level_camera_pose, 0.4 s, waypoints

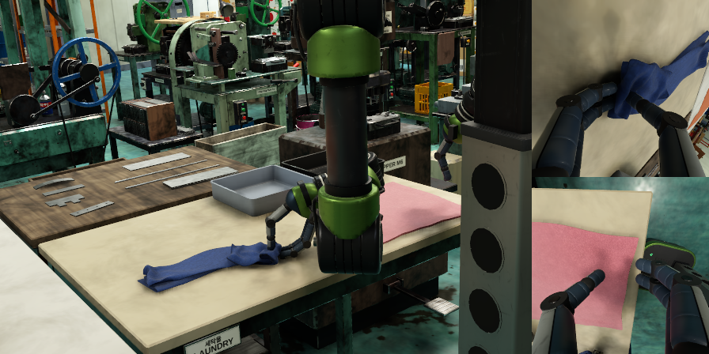R 417 491 1488, -4 100 3, 67 5 -74, 41, tips 0 -30 145, 12 28 146, -12 28 147. L -10 559 1303, -57 82 -6, -82 -57 -9, 12, tips 0 16 145, 12 -13 147, -12 -13 147. Base. Camera 581, -2 29 96, 100 7 0
R604623622496600503567505426041t500500500i500500500m500500500 L497640576443582494418443491012t500500500i500500500m500500500 B500500500

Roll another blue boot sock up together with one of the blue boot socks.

Rt500499500m500501500 L495634576457590493411456485000t500493500i500507500m500508500
